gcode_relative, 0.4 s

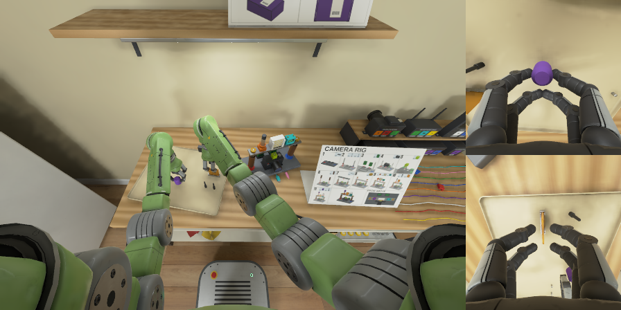R 565 102 943, 0 0 -100, -98 19 0, 22, tips 18 -19 146, 18 19 147, -18 19 146, -18 -19 147. L 526 277 904, 0 0 -100, 11 99 0, 27, tips 19 19 147, 18 -24 147, -18 -7 142, -18 5 142. Base. Head 0 52. Camera 109 2 1617, 61 0 -79, 0 -100 0

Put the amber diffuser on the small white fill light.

T1 G91 G1 X-0.3 Y-0.1 Z-24.4 A0.0 B0.0 C0.0 S22.0
T2 G91 G1 X0.0 Y0.0 Z0.0 A0.0 B0.0 C0.0 S12.4
